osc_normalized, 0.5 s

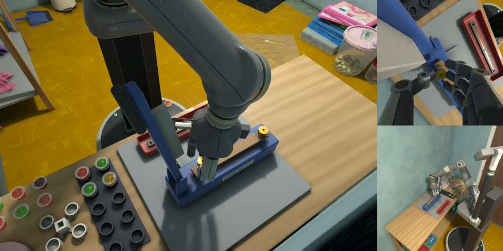R 613 112 150, -7 -12 -99, -95 32 3, 22, tips 0 -22 175, 30 19 177, 0 23 178, -30 19 177. Base. Camera 893 -7 686, -58 17 -80, 28 96 0

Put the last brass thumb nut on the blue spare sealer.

[-0.017, -0.056, -0.099, 0.000, 0.000, 0.000, 0.90, 0.000, 0.000, 0.000, 0.000, 0.000, 0.000, 0.000, 0.000, 0.000, 0.000, 0.000, 0.000, 0.000, 0.000, 0.000]
